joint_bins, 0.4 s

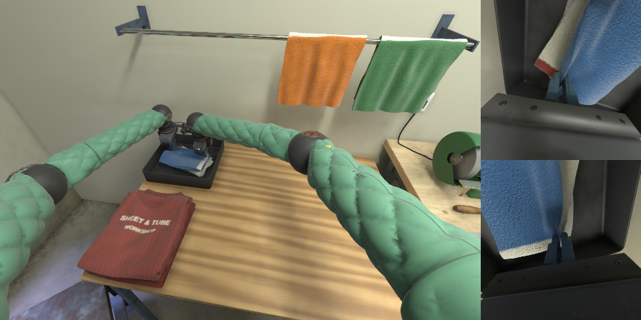R joints 74 -2 -92 48 67 -72 -26, 972 176 842, 21 -3 -98, 97 -15 21, 5. L joints 64 33 -69 59 65 -74 -74, 1019 337 845, 17 -3 -98, -98 14 -17, 8. Torso joints 766. Base. Head 0 41. Camera 153 5 1532, 75 0 -67, 0 -100 0

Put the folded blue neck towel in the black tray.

128 129 127 129 126 130 130 38 129 125 129 122 128 129 125 54 128 128 128 128 128 128
